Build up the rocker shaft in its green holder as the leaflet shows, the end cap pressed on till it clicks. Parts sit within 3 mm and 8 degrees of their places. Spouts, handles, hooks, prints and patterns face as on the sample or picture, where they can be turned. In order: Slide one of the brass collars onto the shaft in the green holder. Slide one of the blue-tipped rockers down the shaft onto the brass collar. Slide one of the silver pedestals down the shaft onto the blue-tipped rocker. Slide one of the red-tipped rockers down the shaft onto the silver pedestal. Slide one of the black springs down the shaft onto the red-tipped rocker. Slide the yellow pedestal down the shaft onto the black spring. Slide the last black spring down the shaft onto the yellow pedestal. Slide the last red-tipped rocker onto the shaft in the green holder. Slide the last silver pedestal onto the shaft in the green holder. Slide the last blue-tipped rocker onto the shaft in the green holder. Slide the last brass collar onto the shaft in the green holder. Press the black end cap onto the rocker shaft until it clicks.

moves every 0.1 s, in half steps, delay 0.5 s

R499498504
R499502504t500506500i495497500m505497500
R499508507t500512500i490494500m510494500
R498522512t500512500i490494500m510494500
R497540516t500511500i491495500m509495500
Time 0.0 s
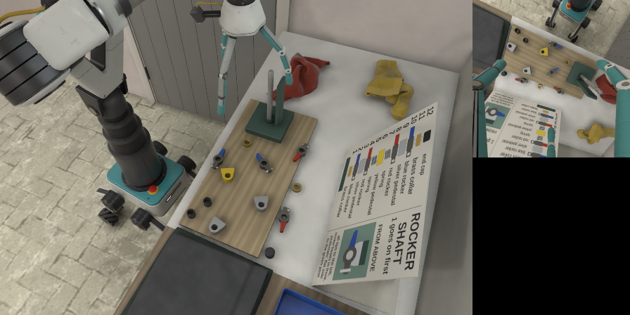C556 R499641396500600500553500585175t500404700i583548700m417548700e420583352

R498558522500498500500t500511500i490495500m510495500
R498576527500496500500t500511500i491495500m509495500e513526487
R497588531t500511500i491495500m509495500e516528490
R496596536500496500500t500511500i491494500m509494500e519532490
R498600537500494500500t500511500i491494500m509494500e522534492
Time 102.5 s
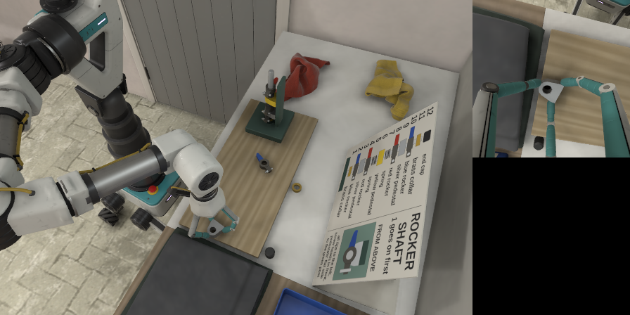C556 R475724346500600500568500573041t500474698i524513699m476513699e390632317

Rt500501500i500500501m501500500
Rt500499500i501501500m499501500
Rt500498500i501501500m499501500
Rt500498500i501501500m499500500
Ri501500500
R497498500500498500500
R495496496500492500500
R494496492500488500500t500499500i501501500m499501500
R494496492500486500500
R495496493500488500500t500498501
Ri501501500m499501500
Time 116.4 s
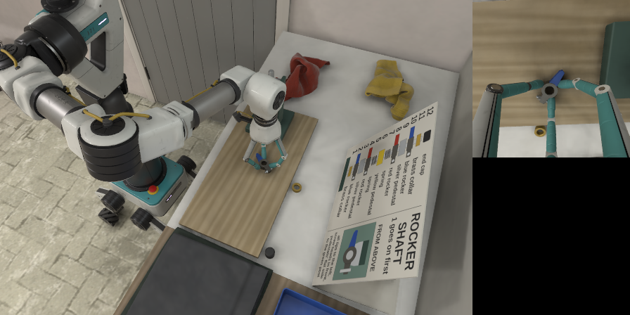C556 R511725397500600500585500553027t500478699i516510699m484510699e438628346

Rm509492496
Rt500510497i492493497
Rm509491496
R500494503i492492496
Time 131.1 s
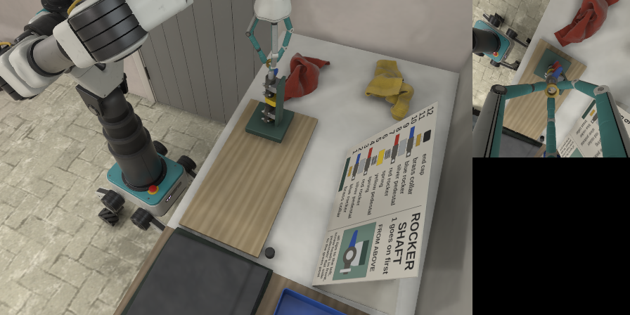C556 R516664437500600501590500457022t500484699i515509699m483509699e444589379

R500524503
R499524504
R499520504
R499516504
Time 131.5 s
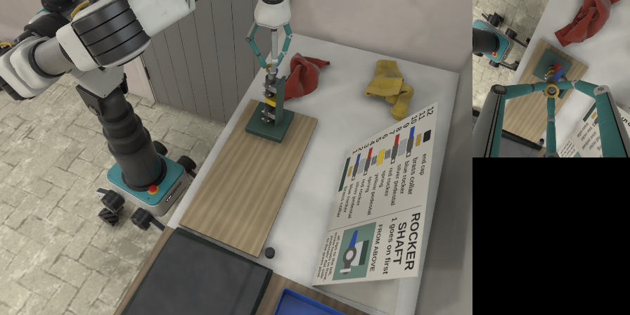C556 R516669437500600501590500457022t500484699i515509699m483509699e445591379

R499512504t500506498i490494497m511495497
Rt500502499i497498499m504498499
Rt500499500i501500500m499500500
Rt500499500i501501500m499500500
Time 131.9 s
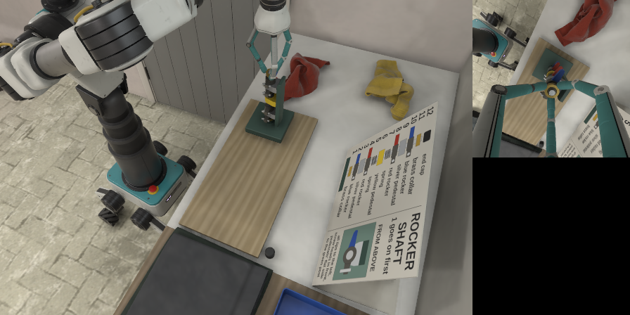C556 R516673437500600500590500457022t500485699i515510699m483509699e445593378

Rt500498500i502501500m499501500
Rt500497500i502501500m499501500
Rt500493500i505502500m496503500
Rt500493500m495503500
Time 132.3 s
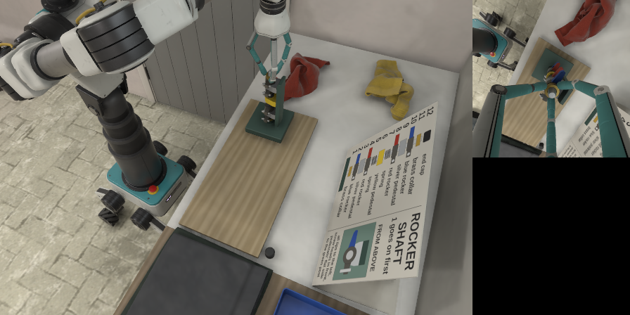C556 R516675437500600501590500457024t500484699i515510699m482510699e446594378

Rm497502500
Rm501500500
Rm502499500
hold
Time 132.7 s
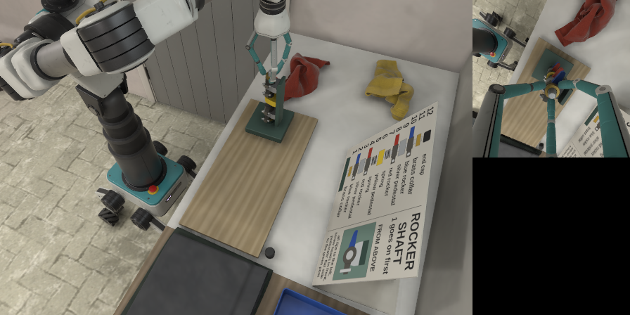C556 R516675437500600501590500457029t500481699i518511699m480511699e446594378

hold
R493488505
R485480508
R463476519e484476497
R443478528
R432486529
R428494518500498500500t500499500
